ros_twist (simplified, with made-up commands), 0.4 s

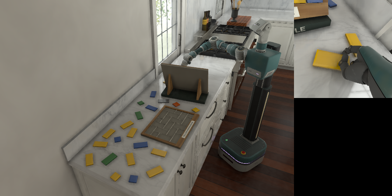R 467 -515 12, 4 26 -96, 93 -37 -6, 0, tips 33 78 94, 29 110 121, 5 41 64, -10 37 59, -22 38 55. Base. Camera 1672 1039 1110, -39 -74 -55, -86 50 -6

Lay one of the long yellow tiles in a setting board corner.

twist: {linear: {x: -0.081, y: -0.010, z: 0.000}, angular: {x: 0.00, y: 0.00, z: 0.00}}
gripper: {position: 0.000}
thumb: {thumb_x: 0.000, thumb_y: 0.000, thumb_z: 0.000}
index: {index_x: 0.000, index_y: 0.000, index_z: 0.000}
middle: {middle_x: 0.000, middle_y: 0.000, middle_z: 0.000}
ring: {ring_x: 0.000, ring_y: 0.000, ring_z: 0.000}
little: {little_x: 0.000, little_y: 0.000, little_z: 0.000}
cmd_vel: {linear: {x: 0.000, y: 0.000}, angular: {z: 0.000}}
